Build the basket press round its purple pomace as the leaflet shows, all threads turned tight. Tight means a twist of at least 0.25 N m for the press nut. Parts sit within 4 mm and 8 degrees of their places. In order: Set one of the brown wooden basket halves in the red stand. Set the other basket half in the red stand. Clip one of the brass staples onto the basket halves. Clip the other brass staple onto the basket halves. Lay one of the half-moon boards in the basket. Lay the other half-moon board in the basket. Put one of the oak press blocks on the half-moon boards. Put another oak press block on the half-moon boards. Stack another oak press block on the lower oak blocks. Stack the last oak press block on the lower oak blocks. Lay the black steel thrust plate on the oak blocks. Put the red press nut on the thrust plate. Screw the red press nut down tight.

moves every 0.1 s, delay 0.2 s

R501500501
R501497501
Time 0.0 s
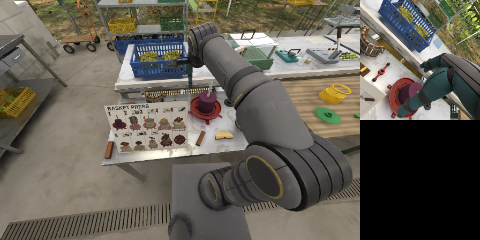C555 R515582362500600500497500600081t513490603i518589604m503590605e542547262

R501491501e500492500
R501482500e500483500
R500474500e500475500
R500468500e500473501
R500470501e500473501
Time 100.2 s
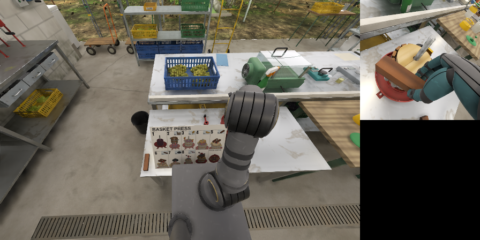C555 R592647362480596518596516521023t512520604i518555606m504556605e540552290

R514504506
hold
hold
hold
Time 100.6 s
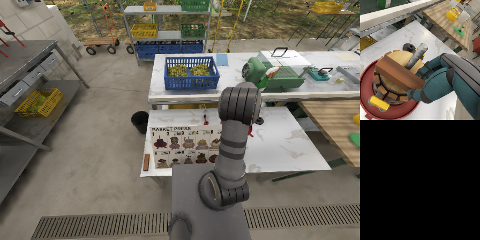C555 R601649366485597521599514506023t512520604i518555606m504556605e541558301

hold
Rt504523493
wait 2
R504506502504501499500
R507513504507502498500
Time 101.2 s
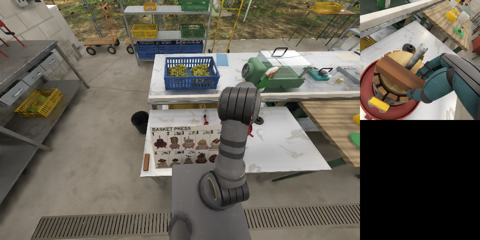C555 R602649366485597521599514506023t513520604i518555606m504556605e540558301

R507517504507503498500
R505516503505502498500
hold
R501505500
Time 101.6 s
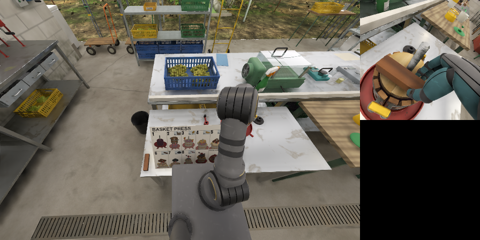C555 R603653367487596527599512505023t513520604i518555606m504555605e540560303

hold
hold
hold
hold
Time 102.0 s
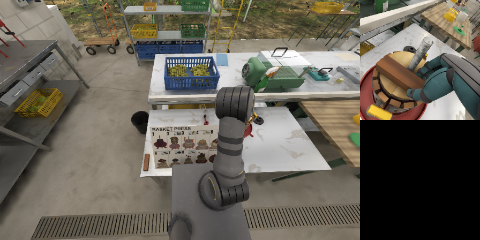C555 R604655367489595529599511504023t513520604i518555606m504555605e540561305

Rt501517495i499488496m500495498
Rt500506499i500496499m500498500
Rt500499500i500501500m500501500
Rt500499500i500501500
Rt500499500i500502500m500502500
Rt500498500i500502500m500503500
Rt500495500i500507500m500506500
Rt500496500
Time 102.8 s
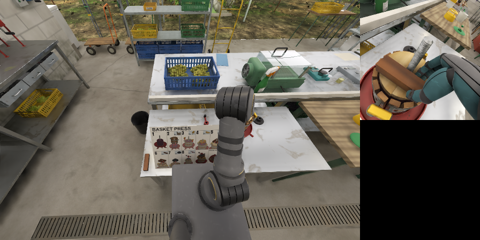C555 R604655367489595529599511504028t513517605i518557606m503557605e540561305

Rt500499500
Rt500501500i500501499
hold
Rt500501500
hold
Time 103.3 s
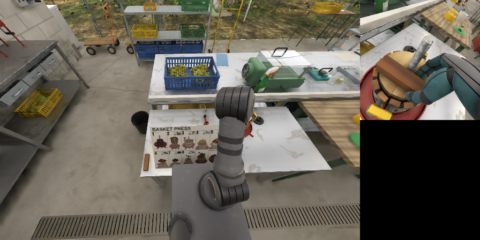C555 R604655367489595529599511504036t513515605i518563605m503563605e540561305

hold
R502486497t500496500i500505500m500505500
R504473493500499500500
R505463489500493500500
R506464488499486501500i500501500
R506470489499477501500
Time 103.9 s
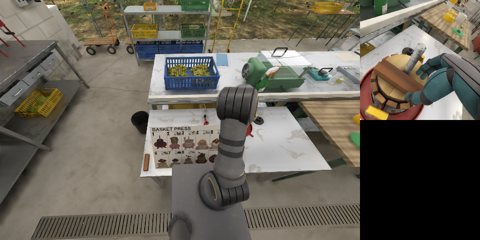C555 R605650366489595529599510505042t513512605i518567605m503567605e540559302

R506477490499470500500
R505484492499465500500
R504488493499462499500
R504493493499461499500
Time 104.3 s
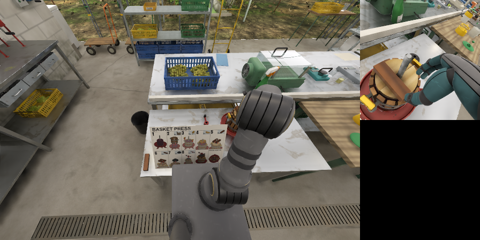C555 R606640362481595523594511532044t513511605i518567605m503568605e547552290

R503496493500461498500
R502500492500461498500
R500503491501460498500
R500506489502460498500
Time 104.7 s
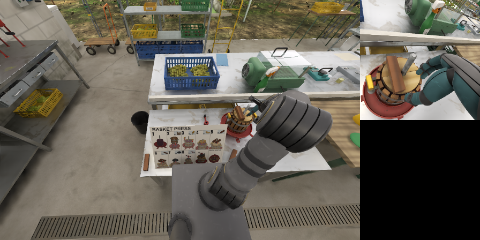C555 R607638359474596511571511570044t513511605i518567605m503568605e556551283

R499509488502460498500
R498514485502461498500
R496520482502461498500
R493528477502461499500
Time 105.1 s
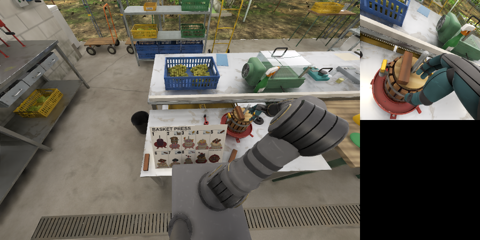C555 R606640355474596500531508595044t513511605i518567605m503568605e564553282

R491534474503461499500
R489541469503461500500
R488547466503461500500
R486553463502461500500
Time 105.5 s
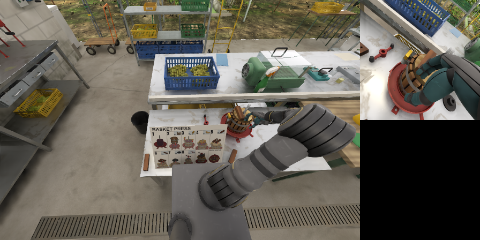C555 R604650346477597492485505599044t513511605i518567605m503568605e573557283

R485558460502461500500
R484561459502462500500
R484560460502463501500
R486552466502469501500
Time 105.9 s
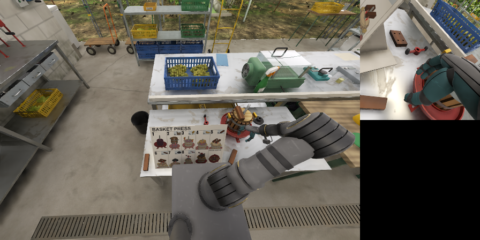C555 R599669333483597485442502581044t513511605i518567605m503568605e583565284

R490541474502476501500
R494524485501486500500
R497511493
hold
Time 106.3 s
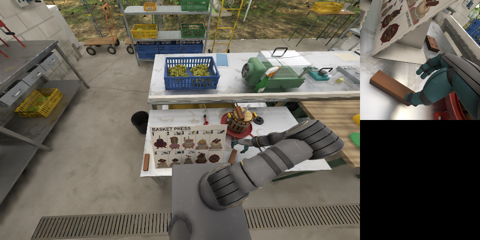C555 R595686321487598483417499556044t513511605i518567605m503568605e592576287

hold
hold
R501513501
R501525501
R500532501
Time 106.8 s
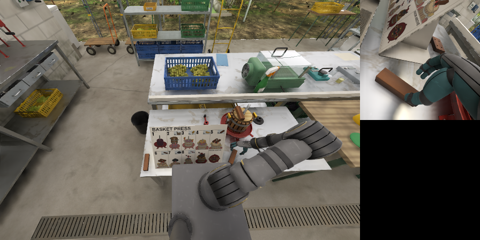C555 R594688320488598482415499553044t513511605i518567605m503568605e593578287

R500528501
R499518500
hold
hold
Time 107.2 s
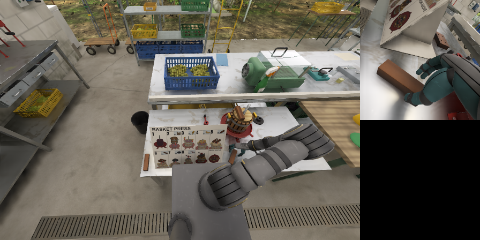C555 R594697320488598482415499553044t513511605i518567605m503568605e596585289

hold
Rt500503500i500497500m500497500
Rt500505500i500495500m500495500
Rt500505500
Rt500505500i500496500m500495500
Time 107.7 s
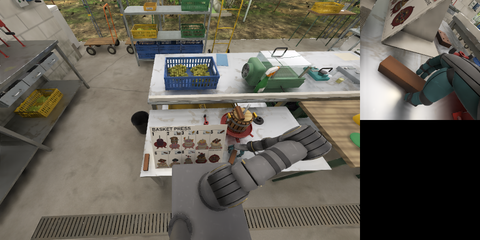C555 R594699320488598482415499553043t513512605i518567605m503567605e597586289

Rt500504500i500496500m500495500
Rt500504500i500496500m500495500
Rt500504500i500496500m500495500
Rt500505500i500496500m500495500
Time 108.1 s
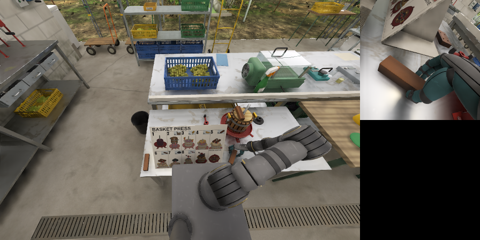C555 R594699320488598482415499553031t513517605i518561605m503561605e597586289

Rt499500500i500496500m500499500
Rt500502500i500501500
Rt500510498i500496499m500497499
Rt501519495i500491498m500494498
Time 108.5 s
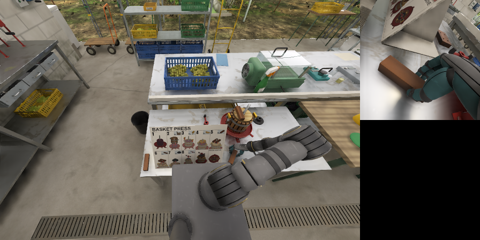C555 R594699320488598482415499553025t513519605i518557605m503557606e597586289

R500498501t502523492i500486496m500492497
R501486501t502521493
R502471503500502500500t502521493i499486496m500490497
R509453507500509500500
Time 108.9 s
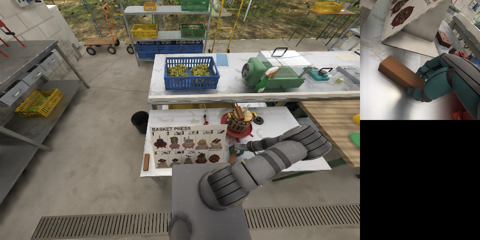C555 R594699320488598482415499553023t513522604i518557605m503557605e597586289

R517441514500517500500
R526436521500526500500
R531437526500532500500
R535441528500536501500
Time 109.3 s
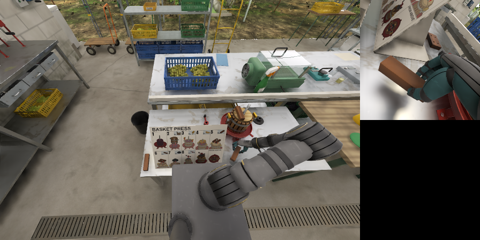C555 R597685322487598483420500561022t513522604i518557605m503557605e593577286

R537445529500538500500
R537450530500539500500
R535454530500539500500
R532458529500538500500
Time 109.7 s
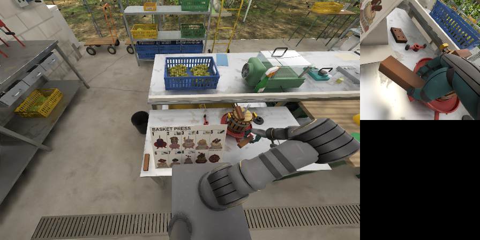C555 R609664332481598490451500587022t513522605i517557605m503557605e586567281

R530462528500538500500
R528466527500538500500
R526470527499539500500
R523475527499539500500
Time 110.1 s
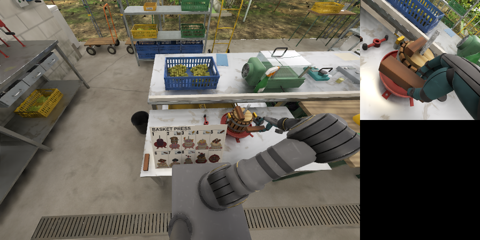C555 R620649342479598499495500600022t513522605i517557605m503557605e580561281

R520480526499539500500
R517485525499538500500
R514489524498538501500
R509494523498538501500
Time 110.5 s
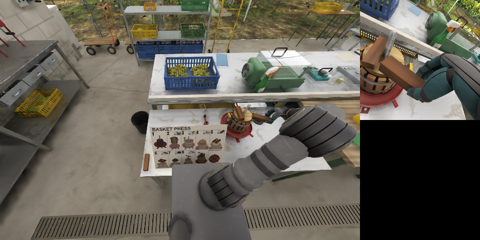C555 R629640351480598507541502591022t513522605i517557605m503557605e574558283

R504498522499539501500
R495503521500539500500
R485509519500539499500
R473517517500537498500
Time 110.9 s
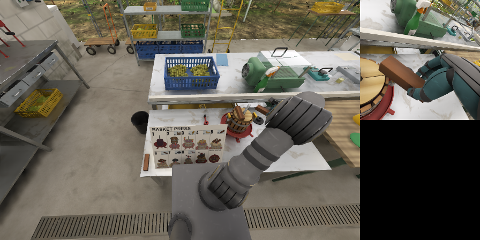C555 R633637359483598514577504563022t513522605i517557605m503557605e567557290

R464523514500535497500
R464526511501529496500e438525540
R470526508500523496500t500521493m501491497
R482518504500514497500
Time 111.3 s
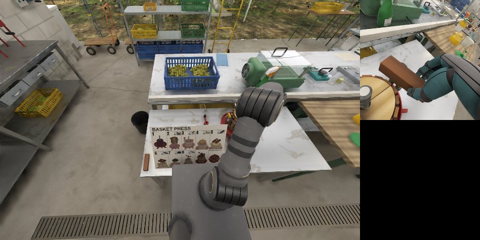C555 R626642366491598520597504524022t513522605i517557605m503557605e551560303

hold
hold
R500501499
hold
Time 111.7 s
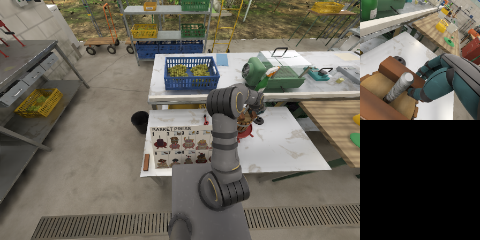C555 R619649368500598522600500503022t512522604i517557605m503557606e537568312

R500500500
hold
R499503501
R496509503501500500500
R495515504
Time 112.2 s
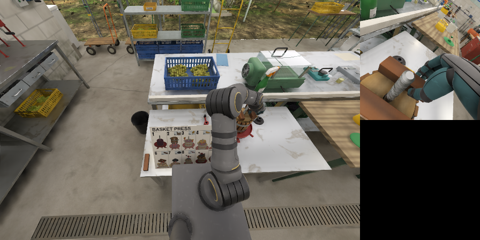C555 R618649368500598522600500503022t512522604i518557605m503557606e537568312

R496516503501500500500
R498513502
R499507501
hold
